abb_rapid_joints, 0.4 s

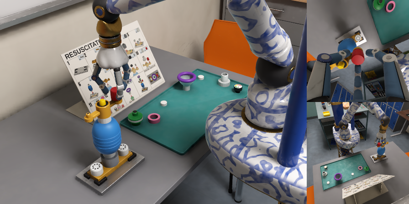R joints -77 31 -56 98 28 66 162, 430 269 277, 0 0 -100, -86 -51 0, 44, tips 0 -30 146, 26 16 147, -26 15 147. Torso joints 521. Base. Camera -248 896 833, 54 -64 -55, -78 -63 -3
MoveAbsJ [-76.9,31.1,-55.7,97.6,27.8,66.2,162.5], vmax, fine, tool0;
g_MoveTo 44.0;
Set_thumb [0.0,-29.6,146.0];
Set_index [26.3,15.5,146.8];
Set_middle [-26.0,14.9,146.7];
Set_torso [520.9];
Set_base [0.0,0.0,0.0];

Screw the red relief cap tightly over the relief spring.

MoveAbsJ [-70.2,27.2,-45.2,97.6,21.1,64.1,121.1], vmax, fine, tool0;
g_MoveTo 43.9;
Set_thumb [0.0,-28.9,146.0];
Set_index [26.2,15.4,146.8];
Set_middle [-25.8,14.7,146.7];
Set_torso [521.9];
